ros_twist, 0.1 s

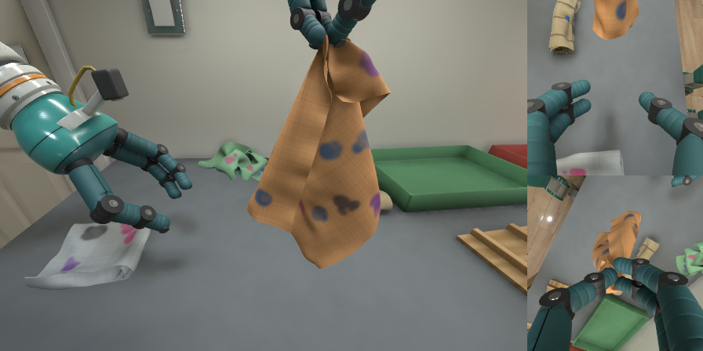R 423 -59 304, 0 0 -100, 77 64 0, 0, tips 0 -6 142, 12 6 145, -12 6 145. L 415 119 127, 4 -65 -76, -100 -5 -1, 52, tips 0 35 146, 12 -34 147, -12 -34 147. Base. Head 0 30. Camera 199 0 288, 87 0 -50, 0 -100 0

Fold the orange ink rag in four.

right_twist: {linear: {x: 0.032, y: -0.011, z: 0.010}, angular: {x: 0.00, y: 0.00, z: -0.62}}
right_gripper: {position: 0.000}
right_thumb: {thumb_x: 0.000, thumb_y: 0.000, thumb_z: 0.000}
right_index: {index_x: 0.000, index_y: 0.000, index_z: 0.000}
right_middle: {middle_x: 0.000, middle_y: 0.000, middle_z: 0.000}
left_twist: {linear: {x: 0.038, y: -0.048, z: 0.017}, angular: {x: -0.08, y: -0.06, z: 0.23}}
left_gripper: {position: 0.044}
left_thumb: {thumb_x: 0.000, thumb_y: -0.079, thumb_z: -0.021}
left_index: {index_x: 0.000, index_y: 0.050, index_z: -0.010}
left_middle: {middle_x: 0.000, middle_y: 0.051, middle_z: -0.010}
cmd_vel: {linear: {x: 0.000, y: 0.000}, angular: {z: 0.00}}
head: {pan: 0.00, tilt: 0.00}
